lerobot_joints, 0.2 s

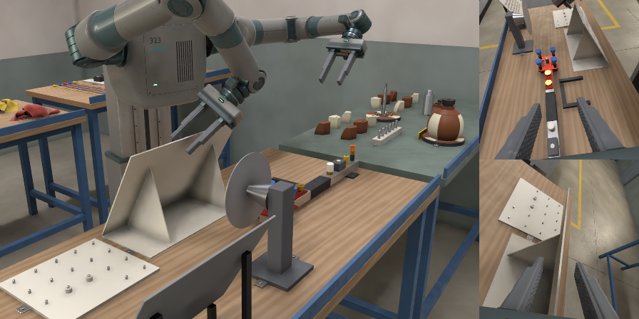R joints 113 -7 -126 116 -56 92 165, 362 -119 251, -17 -77 -61, -84 -21 50, 50. L joints 97 109 -89 112 -44 83 -73, 347 488 346, 17 -71 -68, -97 -23 0, 57. Torso joints 827. Base. Camera 1438 -792 648, -73 59 -33, 63 78 -1
{"right_j1.pos": 113.2, "right_j2.pos": -6.6, "right_j3.pos": -126.1, "right_j4.pos": 116.2, "right_j5.pos": -55.8, "right_j6.pos": 92.4, "right_j7.pos": 165.0, "right_grip.pos": 39, "left_j1.pos": 96.8, "left_j2.pos": 108.6, "left_j3.pos": -89.1, "left_j4.pos": 112.0, "left_j5.pos": -44.4, "left_j6.pos": 83.1, "left_j7.pos": -73.0, "left_grip.pos": 44, "t1.pos": 826.5, "forward.pos": 0.0, "left.pos": 0.0, "turn_left.pos": 0.0}

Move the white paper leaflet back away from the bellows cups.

{"right_j1.pos": 115.5, "right_j2.pos": -5.5, "right_j3.pos": -124.7, "right_j4.pos": 114.5, "right_j5.pos": -54.4, "right_j6.pos": 95.1, "right_j7.pos": 162.1, "right_grip.pos": 39, "left_j1.pos": 96.8, "left_j2.pos": 108.7, "left_j3.pos": -89.1, "left_j4.pos": 112.0, "left_j5.pos": -44.4, "left_j6.pos": 83.1, "left_j7.pos": -73.0, "left_grip.pos": 44, "t1.pos": 826.6, "forward.pos": 0.0, "left.pos": 0.0, "turn_left.pos": 0.0}
